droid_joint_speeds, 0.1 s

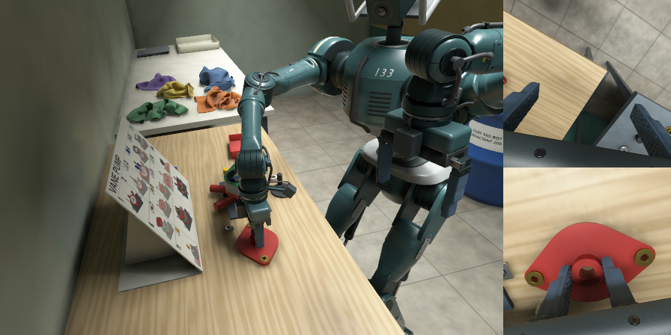R joints 91 -8 -110 53 -77 76 -105, 523 68 27, 0 -1 -100, 28 96 -1, 36. L joints -16 125 26 97 124 -92 21, 406 389 289, 0 0 -100, 0 100 0, 110. Torso joints 352. Base. Camera 850 689 624, -41 -77 -49, -86 50 -8

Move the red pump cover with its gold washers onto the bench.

[0.00, 0.00, 0.00, -0.01, 0.00, 0.00, -0.01, 0.77, -0.01, 0.01, 0.00, -0.01, 0.00, 0.00, 0.00, 0.00, -0.001, 0.000, 0.000, 0.00]
